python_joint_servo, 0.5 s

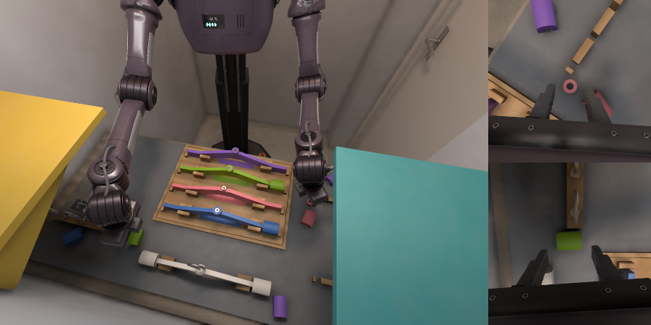R joints 46 8 -9 49 -16 -97 -65, 653 -288 955, -3 -24 -97, -99 15 0, 63. L joints 24 12 -16 80 2 -109 114, 544 266 937, -9 30 -95, 96 28 0, 42. Torso joints 851. Base. Camera 836 42 1595, -54 1 -84, 2 100 -1
right.servo_j([0.799, 0.140, -0.157, 0.861, -0.282, -1.685, -1.129])
right.gripper.move(0.063)
left.servo_j([0.423, 0.204, -0.279, 1.396, 0.027, -1.903, 1.993])
left.gripper.move(0.042)
torso.move(0.851)
base.move(0.000, 0.000, 0.000)

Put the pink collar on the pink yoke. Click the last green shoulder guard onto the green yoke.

right.servo_j([0.801, 0.151, -0.178, 0.783, -0.275, -1.604, -1.129])
left.servo_j([0.412, 0.202, -0.285, 1.334, 0.036, -1.831, 1.992])
